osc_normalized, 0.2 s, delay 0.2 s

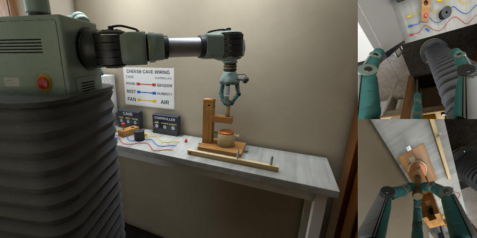R 463 -577 1079, 0 -1 -100, -32 95 -1, 16, tips 0 -15 146, 14 8 146, -14 8 146. L 432 134 1217, 0 0 -100, 0 -100 0, 142, tips 0 82 147, 71 -41 147, -71 -41 147. Base. Camera -590 -536 1296, 94 18 -28, 19 -98 -1

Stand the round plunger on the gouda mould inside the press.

[-0.003, 0.001, -0.072, -0.007, 0.003, 0.000, 0.99, 0.000, 0.000, 0.000, 0.000, 0.000, 0.000, 0.000, 0.000, 0.000, 0.000, 0.000, 0.000, 0.000, 0.000, 0.000, -1.00, 0.000, 0.000, 0.000, 0.000, 0.000, 0.000, 0.000, 0.000, 0.000, 0.000, 0.000, 0.000]
